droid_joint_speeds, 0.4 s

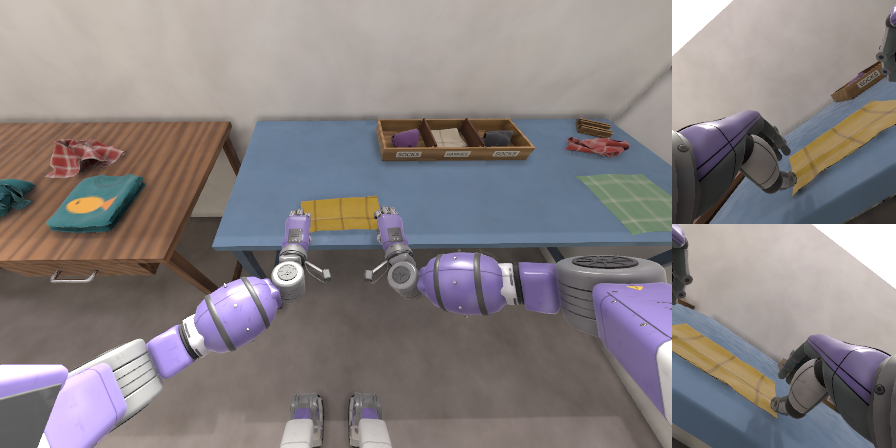R joints 63 38 -104 91 -48 -66 125, 522 -130 49, 69 5 -72, 72 5 69, 29, tips 15 25 124, 21 69 126, 4 69 125, -13 69 122. L joints 31 27 -57 94 -54 -52 92, 510 89 52, 64 2 -77, -77 0 -64, 26, tips 15 -26 124, 21 -67 126, 4 -67 126, -13 -68 122. Torso joints 496. Base. Head 0 54. Camera 122 0 599, 59 0 -81, 0 -100 0

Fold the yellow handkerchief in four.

[-0.10, 0.13, 0.00, 0.28, -0.12, -0.24, -0.08, 0.68, 0.000, 0.000, 0.000, 0.000, 0.000, 0.000, 0.000, 0.000, 0.000, 0.000, 0.000, 0.000, 0.31, 0.25, -0.12, 0.29, 1.02, 0.25, -0.68, 0.62, 0.000, 0.009, 0.000, 0.000, -0.010, 0.000, 0.000, -0.010, 0.000, 0.000, -0.010, 0.000, 0.000, 0.000, 0.000, 0.000, 0.00, 0.00]
